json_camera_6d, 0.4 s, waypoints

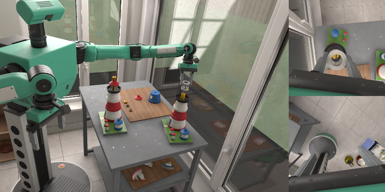R -320 132 748, -11 86 50, -36 43 -83, 110. L 259 -80 1381, -6 98 18, -98 -2 -18, 47. Base. Camera 945, 11 -86 -50
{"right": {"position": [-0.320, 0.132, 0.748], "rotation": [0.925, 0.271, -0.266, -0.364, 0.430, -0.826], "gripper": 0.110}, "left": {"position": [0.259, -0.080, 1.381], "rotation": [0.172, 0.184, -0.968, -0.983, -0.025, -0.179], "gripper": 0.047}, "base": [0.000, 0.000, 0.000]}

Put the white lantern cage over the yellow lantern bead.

{"right": {"position": [-0.321, 0.131, 0.749], "rotation": [0.925, 0.270, -0.266, -0.363, 0.430, -0.827], "gripper": 0.110}, "left": {"position": [0.255, -0.048, 1.401], "rotation": [0.172, 0.181, -0.968, -0.984, -0.022, -0.179], "gripper": 0.041}, "base": [0.000, 0.000, 0.000]}
